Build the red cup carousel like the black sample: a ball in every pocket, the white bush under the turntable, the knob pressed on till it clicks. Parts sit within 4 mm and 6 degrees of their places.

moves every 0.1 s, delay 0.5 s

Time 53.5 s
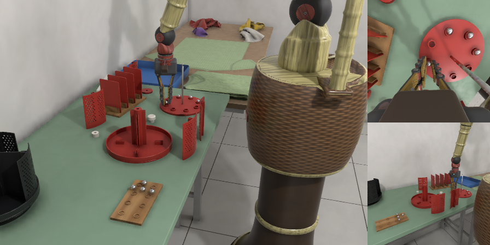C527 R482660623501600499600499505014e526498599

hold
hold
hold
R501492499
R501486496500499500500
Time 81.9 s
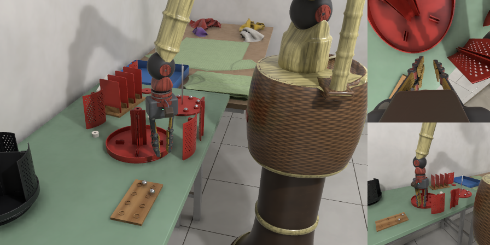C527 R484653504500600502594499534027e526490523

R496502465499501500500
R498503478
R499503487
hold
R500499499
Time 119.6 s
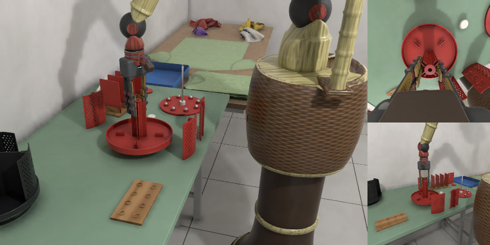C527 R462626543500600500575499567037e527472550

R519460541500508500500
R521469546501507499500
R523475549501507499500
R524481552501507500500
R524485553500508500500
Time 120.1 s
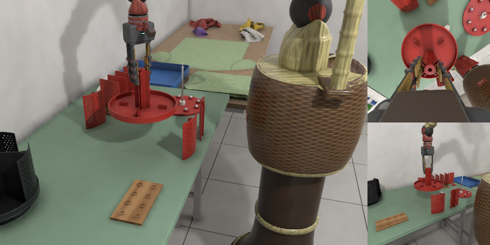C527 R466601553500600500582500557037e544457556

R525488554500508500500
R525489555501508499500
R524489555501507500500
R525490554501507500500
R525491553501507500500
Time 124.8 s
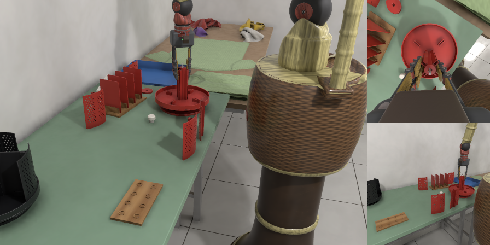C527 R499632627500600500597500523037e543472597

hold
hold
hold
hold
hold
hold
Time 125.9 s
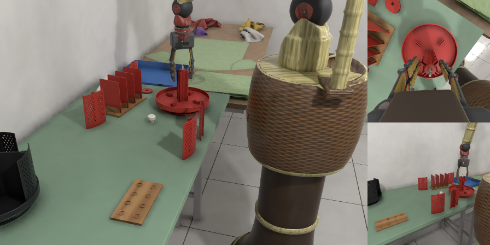C527 R499632627500600500597500523060e543472597

R495466506500496500500
R488471511500491499500
R473484514500485499500
R459496513500482499500
R450503509501480499500
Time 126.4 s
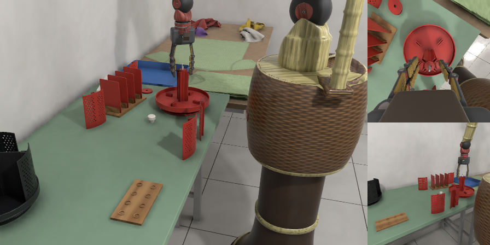C527 R499624627500600500597500523060e547467594

R448504504501479500500
R449502500501479500500
R451502499501480501500
R450501499501480501500
R450504499500480501500
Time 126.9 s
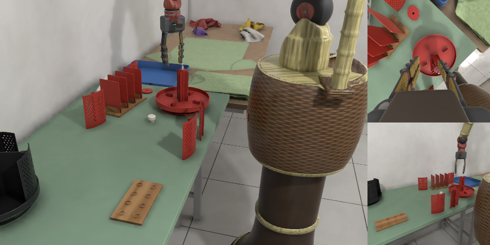C527 R484618633502600500589498546045e541470595

R449504499500480500500
R452506499501481500500
R458505499501483501500
R468506498501486501500
R480505498500491501500
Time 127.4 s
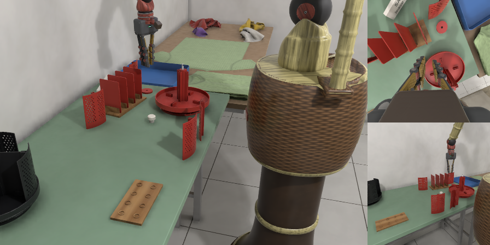C527 R458620633502600501567498574020e527482596

R490504499500494501500
R497501500
hold
hold
R501504499
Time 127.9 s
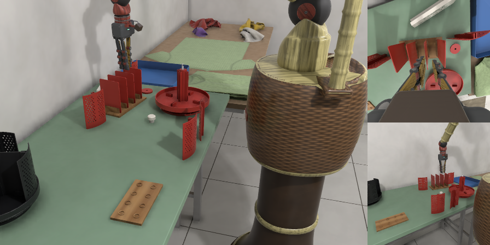C527 R438624633503600502544497590020e516494595

R500510499
R500519499
R500522499501500501479
R502521498
R502514498
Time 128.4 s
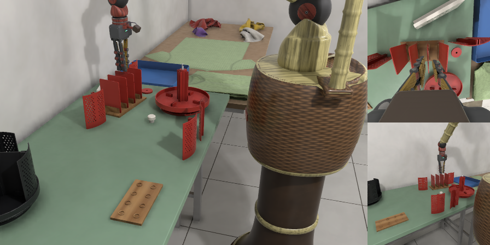C527 R437625633502600502543497590020e515495596

R502506498
hold
hold
hold
hold
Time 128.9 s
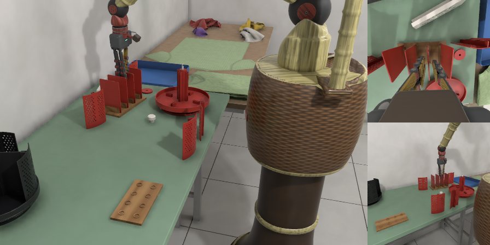C527 R437635633501600503543497590020e513501597

hold
hold
R501492499
R502484499
R502471498
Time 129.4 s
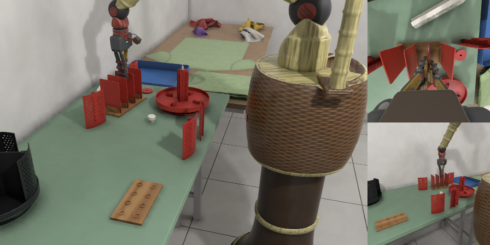C527 R437635633501600503543497590002e513502597

R507463497499501500500
R518456495499502500500
R533455493499503500500
R545458491499503500500
R550461491499503500500
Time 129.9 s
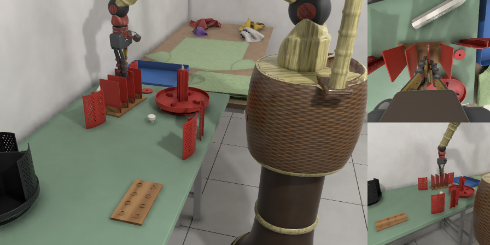C527 R437631633501600503543497590002e514498596

R552465493499503499500
R552466498499503499500
R551466504499504498500
R550467508499504499500
R546471510499503499500
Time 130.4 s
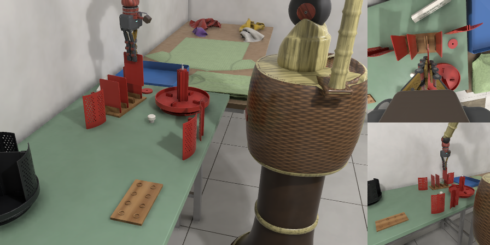C527 R456609629499600502547499588002e529477592

R540477510499502499500
R530488508499502499500
R521498506
R511506502
R504507500
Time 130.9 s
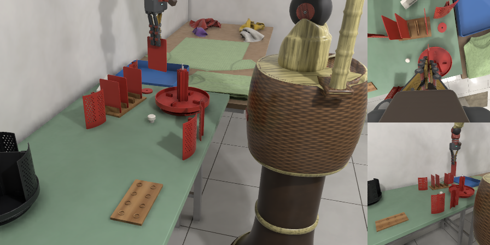C527 R477595632499600501551500586002e549461588

hold
hold
hold
hold
hold
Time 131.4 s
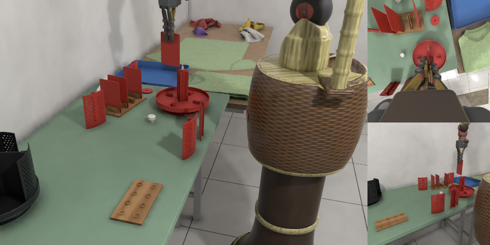C527 R486595635500600500553500585002e554459589

R501499500
R502500500
hold
hold
hold
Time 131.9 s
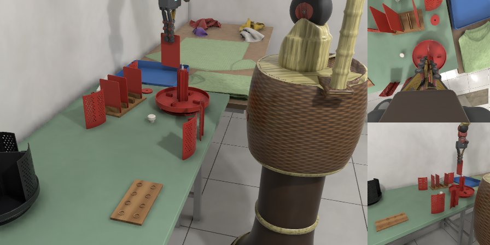C527 R487595635500600500553500585002e554459589

hold
hold
R501507499
R501516499
R501525499
R501528499
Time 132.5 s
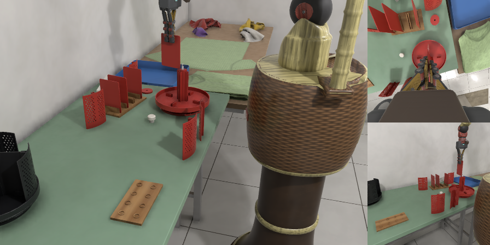C527 R487595635500600500553500585002e554459589

R501536499
R501542498
R501541498
R501534499
R502524499
R502516499
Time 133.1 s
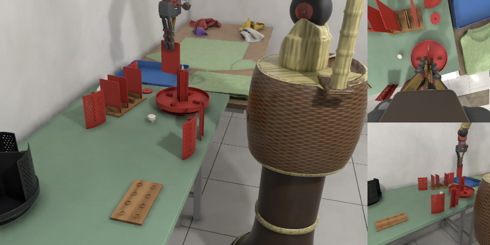C527 R487608635500600499553500585002e548465593

R502508498
R501502499
hold
hold
hold
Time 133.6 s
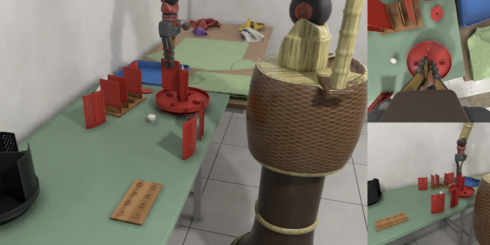C527 R487624635500600500553500585002e541473598

R501502499
R501505499
R501504499
hold
R501498499
hold
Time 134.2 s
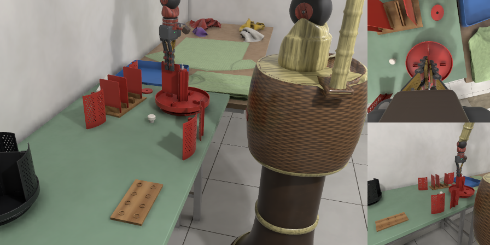C527 R487626635500600500553500585002e541474599

hold
R501501499
R501504499
R501505499
R501503500
hold
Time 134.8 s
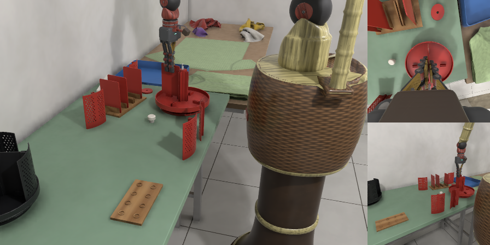C527 R487627635500600500553500585002e540475599

R501499499
hold
hold
R501498499500500500510
hold
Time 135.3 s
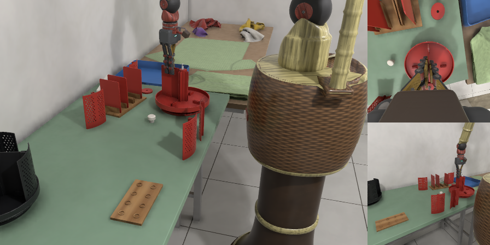C527 R487630636500600500553500585002e539477600

hold
hold
hold
hold
R501495499
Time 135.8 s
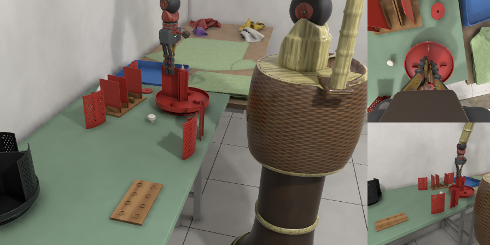C527 R487630636500600500553500585002e539477600

R501489499
R500478499500500500504
R499468499
R488467502500499500500
R469476508500497500500
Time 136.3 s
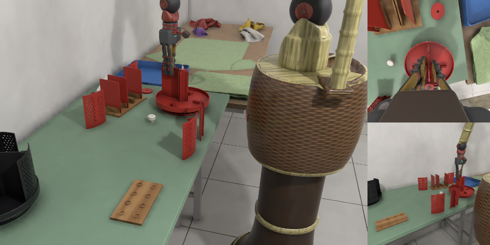C527 R487630636500600500553500585016e539477600

R451490512499496500500
R442501515499496500500
R442507515499496501500
R445508515499495501500
R451508513500496502500
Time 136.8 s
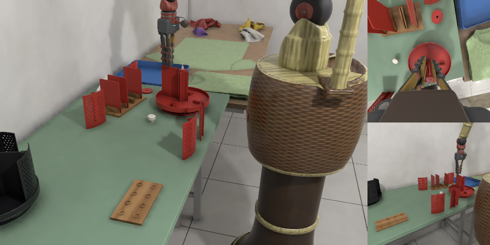C527 R479617638500600500551500586019e541472597

R459509510500497502500
R471509506500498502500
R483508504500498501500
R492505502
hold
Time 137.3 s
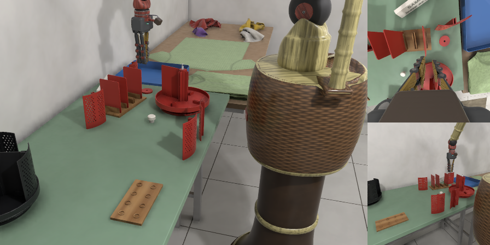C527 R453620645501600498545502589020e526488603

hold
hold
R501498499500500501500
hold
hold
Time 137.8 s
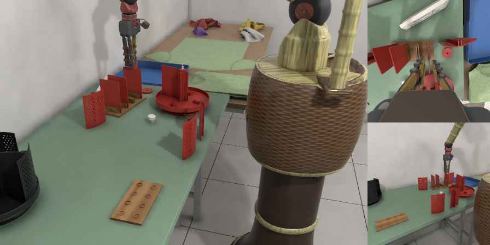C527 R443625647500600497543503590020e520497605

R501503499
R501509498
R502518498
R501522498500500500480
R502521499
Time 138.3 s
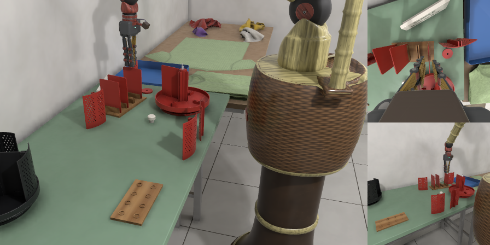C527 R443625647499600497543503590020e520496605

R501514499
R501506499
hold
hold
hold
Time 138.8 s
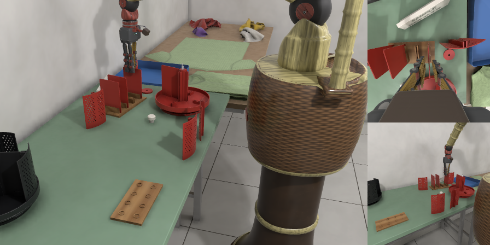C527 R443634647499600497543503590020e518502606

hold
hold
hold
R502498499
hold
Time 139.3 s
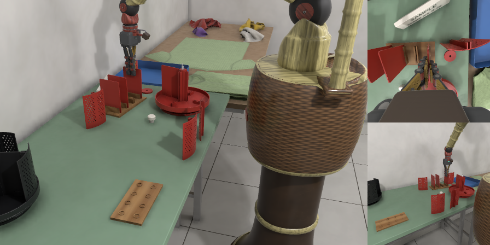C527 R443636647499600497543503590002e517503606

hold
R502497499
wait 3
R501493499
R502486499
R503475498
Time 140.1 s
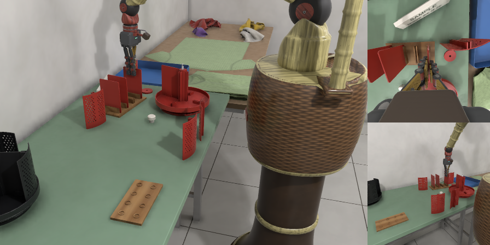C527 R444635647499600497543503590002e518503606

R508468495
R519465487501501500500
R532467478500502500500
R541470472500502499500
R543471471500502499500
R543473470500502498500
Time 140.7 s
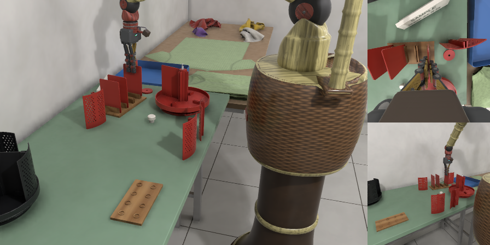C527 R445628647499600497543503590002e520497605

R543474470500503499500
R543474471500503499500
R544474471
R545474471500502498500
R545474471500502498500
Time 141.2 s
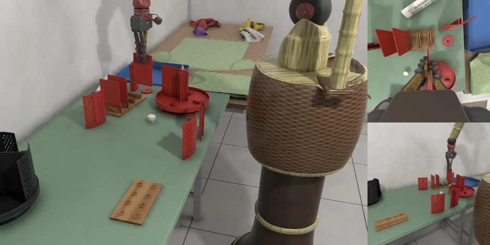C527 R463614634498600499546502589002e534476595

R546474473500503498500
R546474476
R547475482499502499500
R547477490499502499500
R541483503500502498500
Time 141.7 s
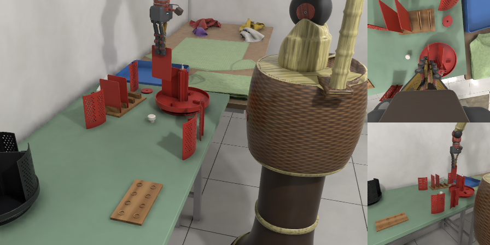C527 R483603622499600500549501587002e552459584

R534491513500502498500
R523502515
R513509511
R506511505
R502508501
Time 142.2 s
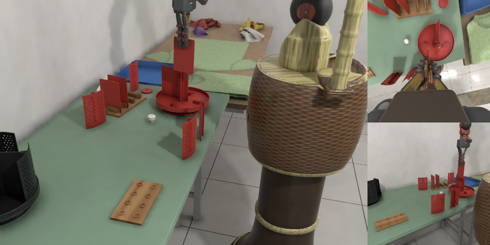C527 R505591613499600500552501585002e572449574

hold
R502500499
hold
hold
hold
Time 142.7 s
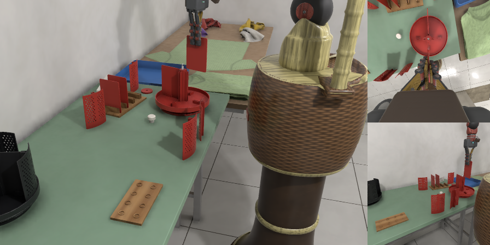C527 R513594618501600500553500585002e572450576

hold
hold
R500498499
hold
hold
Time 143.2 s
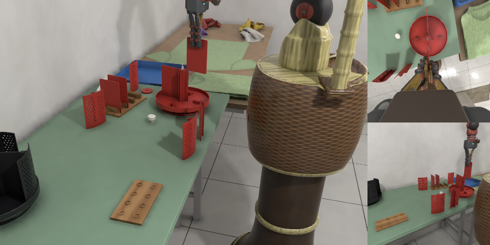C527 R514595618500600500553500585002e572450576

hold
R500500500
R499501500
hold
hold
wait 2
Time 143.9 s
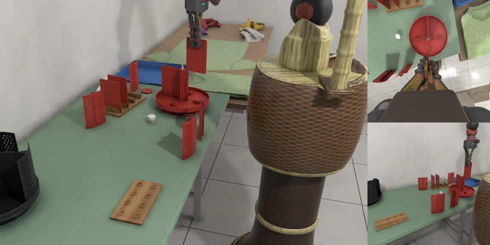C527 R513595618501600500553500585002e572450577

hold
R501499500
R501500500
hold
hold
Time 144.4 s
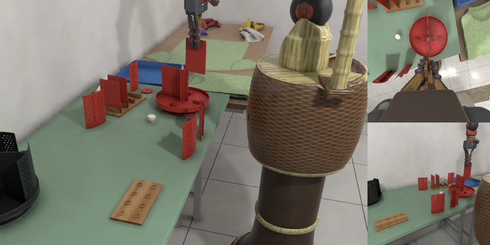C527 R513595619501600500553500585002e571450577

Re496496502
hold
hold
hold
R502506499
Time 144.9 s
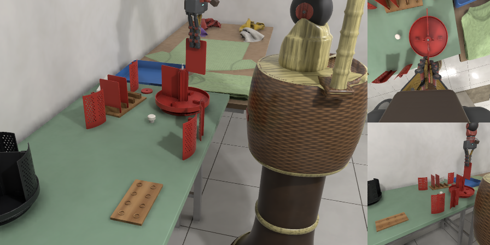C527 R513596619501600500553500585002e571450577

R502515499
R502524499
R501528499
R501536499
R501542499
